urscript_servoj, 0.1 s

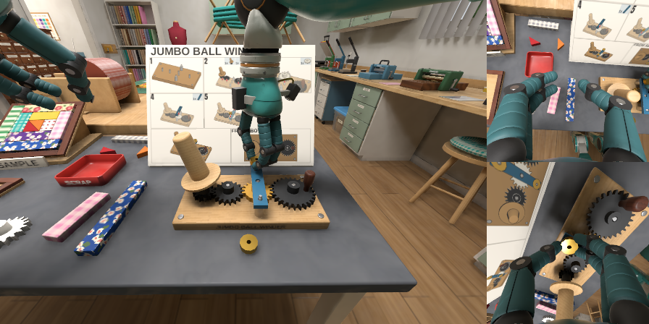R joints 88 31 -75 80 83 -84 -145, 497 -24 73, 0 0 -100, -85 -53 0, 16, tips 0 -17 145, 12 16 146, -12 17 146. L joints 49 66 -26 137 -127 97 -24, 449 246 204, 59 1 -81, 2 -100 1, 31, tips 0 24 145, 12 -24 147, -12 -24 147. Torso joints 476. Base. Head 0 32. Camera 197 0 251, 85 0 -53, 0 -100 0
servoj([1.5347, 0.5358, -1.3133, 1.3910, 1.4495, -1.4680, -2.5291]) # right
rq_move(222) # right
set_thumb([0.000, -0.017, 0.145]) # right
set_index([0.012, 0.016, 0.146]) # right
set_middle([-0.012, 0.017, 0.146]) # right
servoj([0.8484, 1.1538, -0.4486, 2.3854, -2.2117, 1.6898, -0.4203]) # left
rq_move(192) # left
set_thumb([0.000, 0.024, 0.145]) # left
set_index([0.012, -0.024, 0.147]) # left
set_middle([-0.012, -0.024, 0.147]) # left
set_torso([0.476])
set_base([0.000, 0.000, 0.0000])
set_head([0.0017, 0.5617])

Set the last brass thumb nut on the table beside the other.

servoj([1.5378, 0.5398, -1.3159, 1.3981, 1.4527, -1.4653, -2.8302]) # right
rq_move(252) # right
set_thumb([0.000, -0.007, 0.142]) # right
set_index([0.012, 0.008, 0.144]) # right
set_middle([-0.012, 0.010, 0.144]) # right
servoj([0.8497, 1.1533, -0.4484, 2.3861, -2.2115, 1.6912, -0.4195]) # left
set_thumb([0.000, 0.025, 0.146]) # left
set_base([0.000, 0.000, -0.0002])
